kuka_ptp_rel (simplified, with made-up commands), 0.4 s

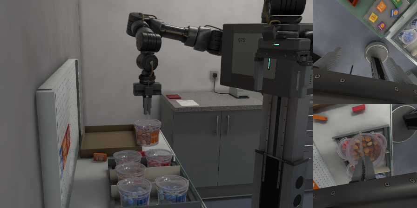R joints 106 37 -114 118 -72 5 103, 466 -259 272, 0 0 -100, -91 40 0, 4. L joints -39 140 44 100 -76 35 139, 505 381 471, 0 0 -100, 0 -100 0, 110. Torso joints 924. Base. Camera 1192 850 610, -56 -80 -22, -82 57 1

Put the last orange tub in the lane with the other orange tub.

R: PTP_REL {A1 -0.45, A2 -14.41, A3 0.13, A4 -6.45, A5 3.17, A6 2.23, A7 8.49}
R: GRIP(0.2)
L: PTP_REL {A1 0.12, A2 0.10, A3 0.02, A4 -0.08, A5 -0.11, A6 0.15, A7 -0.05}
SET_torso({t1 -1.2})
